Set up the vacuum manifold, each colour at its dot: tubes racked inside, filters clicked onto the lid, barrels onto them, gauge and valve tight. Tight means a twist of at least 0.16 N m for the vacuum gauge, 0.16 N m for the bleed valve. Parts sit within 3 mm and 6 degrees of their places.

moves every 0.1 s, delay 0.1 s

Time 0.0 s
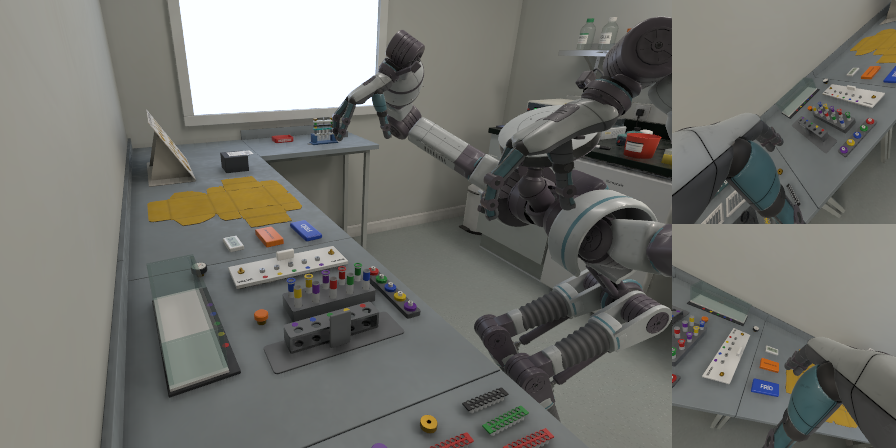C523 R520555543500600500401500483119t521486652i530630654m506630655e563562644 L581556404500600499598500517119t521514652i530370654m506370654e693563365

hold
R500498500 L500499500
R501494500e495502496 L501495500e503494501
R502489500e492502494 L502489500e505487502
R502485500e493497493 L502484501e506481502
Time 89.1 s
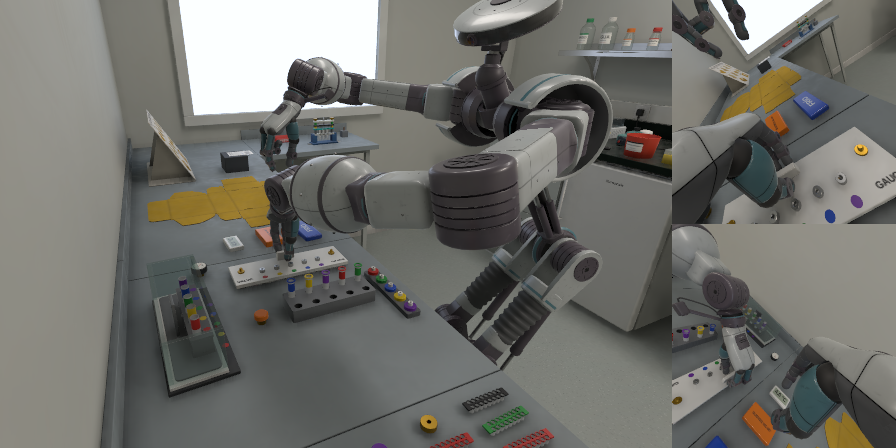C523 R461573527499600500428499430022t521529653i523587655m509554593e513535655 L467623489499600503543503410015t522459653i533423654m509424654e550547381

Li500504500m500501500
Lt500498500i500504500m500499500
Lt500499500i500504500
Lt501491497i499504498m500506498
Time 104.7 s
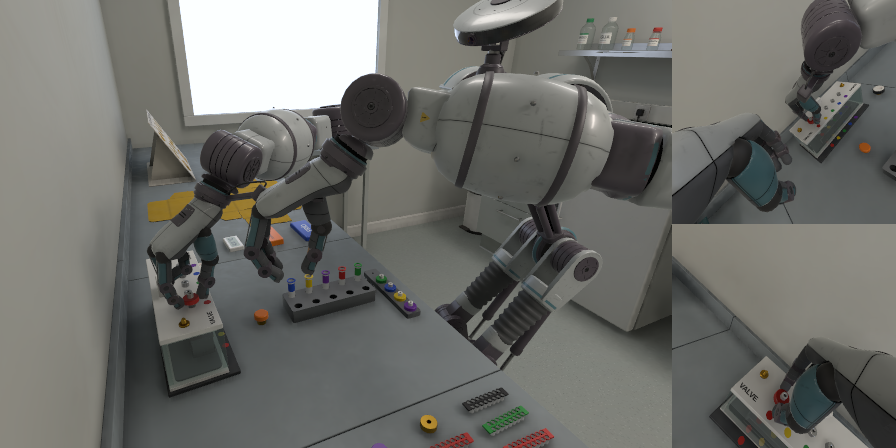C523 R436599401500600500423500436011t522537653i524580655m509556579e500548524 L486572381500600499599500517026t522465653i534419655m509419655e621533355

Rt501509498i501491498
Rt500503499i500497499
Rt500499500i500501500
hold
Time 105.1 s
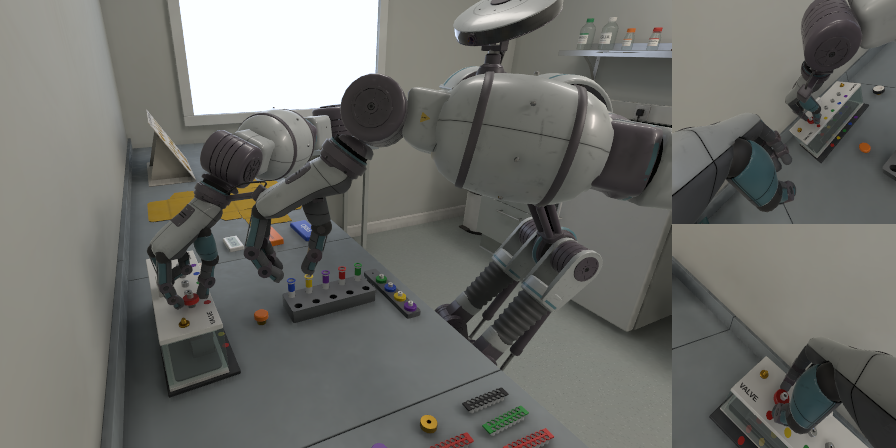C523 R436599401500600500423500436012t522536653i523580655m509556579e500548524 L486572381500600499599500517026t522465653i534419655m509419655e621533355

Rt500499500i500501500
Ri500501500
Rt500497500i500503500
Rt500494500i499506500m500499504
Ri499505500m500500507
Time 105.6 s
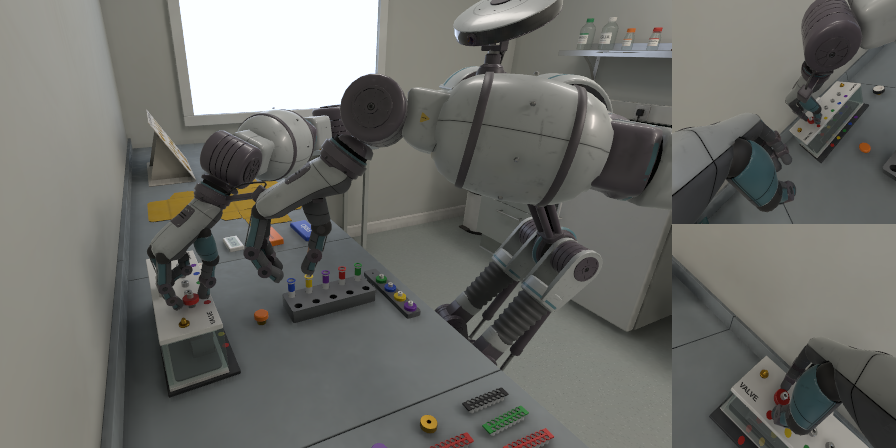C523 R436599401500600500423500436014t522534653i523583655m509556579e500548524 L486572381500600499599500517026t522465653i534419655m509419655e621533355

Rm500500507
R500500500m500500508
Rt499500500i500499500m499499506
Rm500499505
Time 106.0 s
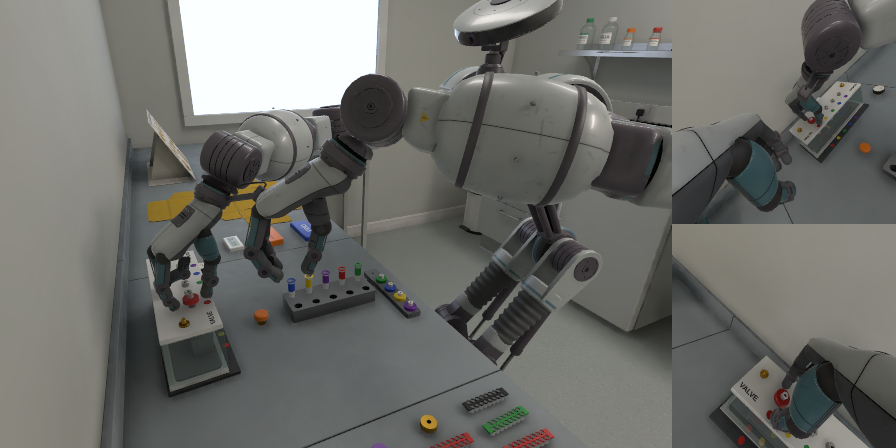C523 R436599401500600500423500436022t522529653i522588655m509555587e500548524 L486572381500600499599500517026t522465653i534419655m509419655e621533355

R500497500
R500493500m500500502
R500490499
R499490499
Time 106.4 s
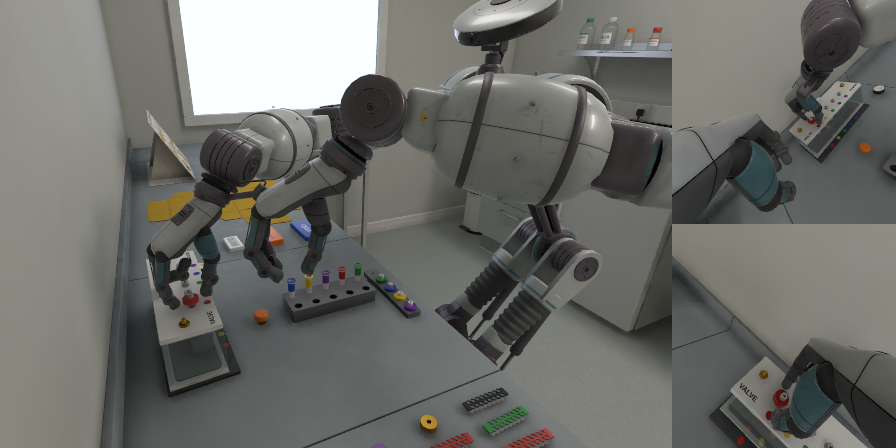C523 R436598401500600500423500436021t521529653i522587655m509554592e500547524 L486572381500600499599500517026t522465653i534419655m509419655e621533355

R499493499
hold
hold
hold
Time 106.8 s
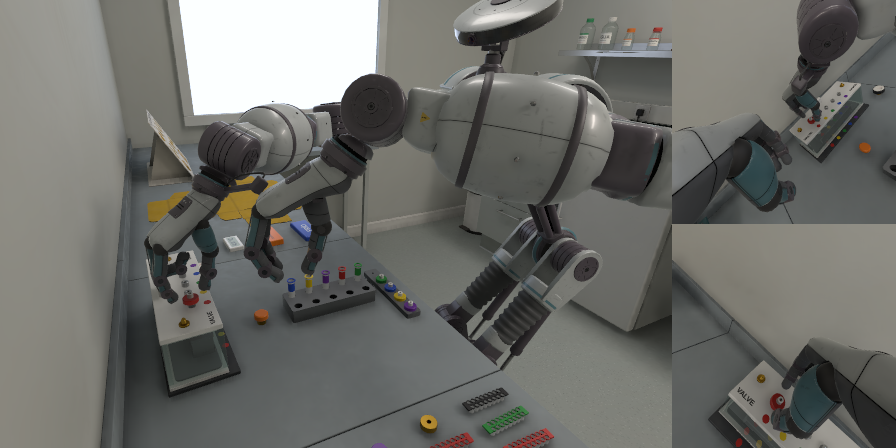C523 R435595401500600500423500436021t521529653i522587655m509554592e500546524 L486572381500600499599500517026t522465653i534419655m509419655e621533355

Rt500504500i500495500
Rt500505500i500494500
Rt500505500i501494500
Rt500504500i501494500
Rt500504500i501494500
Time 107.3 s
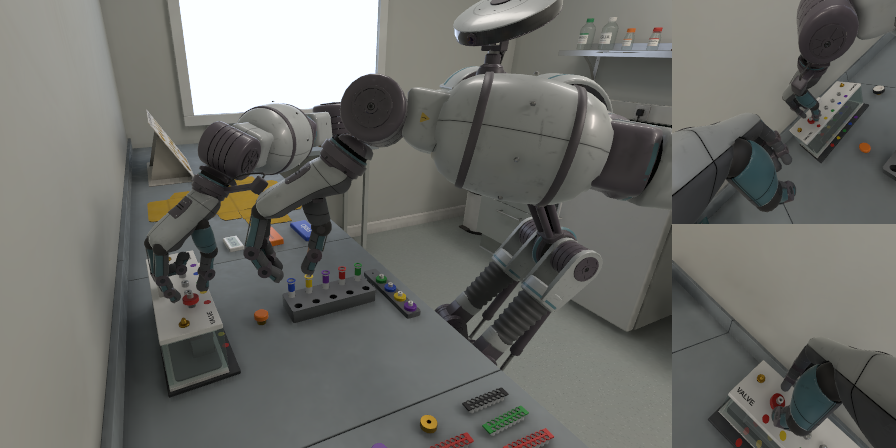C523 R435595401500600500423500436014t521533653i523581655m509554592e500546524 L486572381500600499599500517026t522465653i534419655m509419655e621533355

Rt500504500i501494500
Rt500504500i501494500
Rt500504500i500495500
Rt500504500i500496500
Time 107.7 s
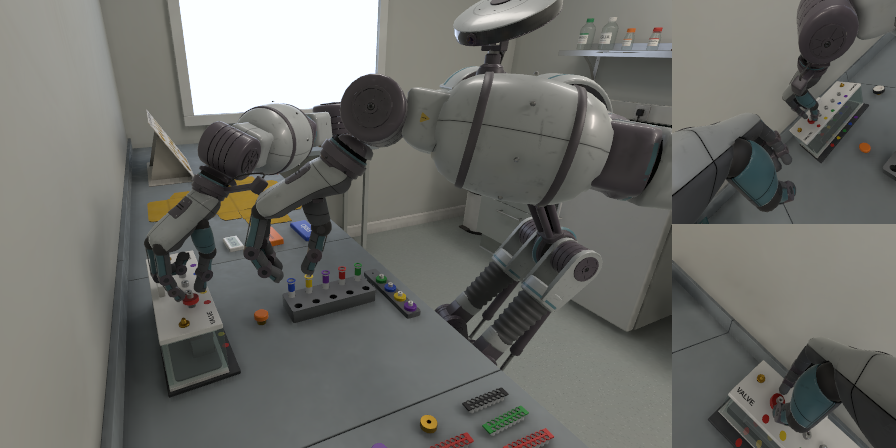C523 R435595401500600500423500436006t521538653i524574655m509554593e500546524 L486572381500600499599500517026t522465653i534419655m509419655e621533355

Rt500505500
Rt500505500
Rt500502499i501497499
R500503500t501507498i502490497m500500498
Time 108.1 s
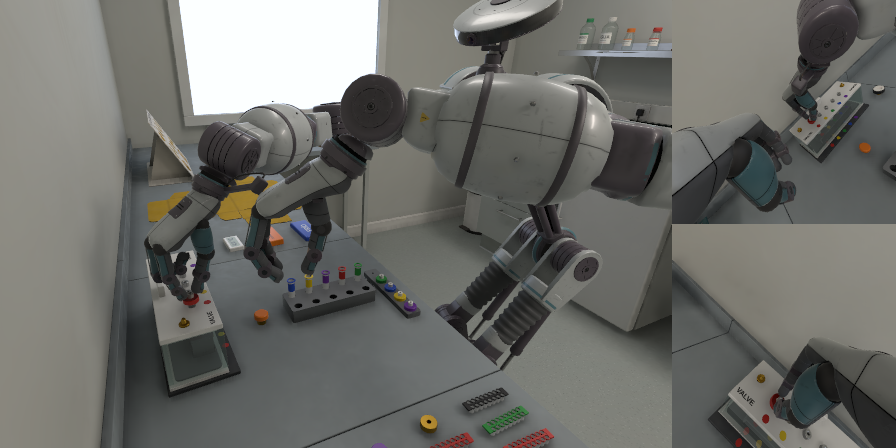C523 R435595401500600500423500436000t522543653i524571655m509554593e500546524 L486572381500600499599500517026t522465653i534419655m509419655e621533355

R500508500t501508497i502488496m500499496
R500512500t500504499i500494499
R500516500m500500496
R500521500i501494498
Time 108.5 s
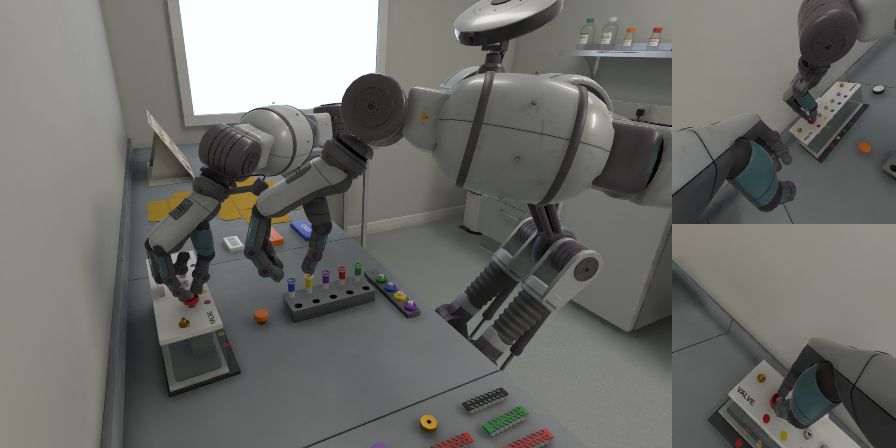C523 R435596401499600499423499436000t521544653i525569655m509554589e500547524 L486572381500600499599500517026t522465653i534419655m509419655e621533355

R500526501t501505499i501493498m500501497e500509501
R500527501t501506498i501492497m500501497
Rt501507498i501491497m500500496
R499523500t502508498i502490497m500500496
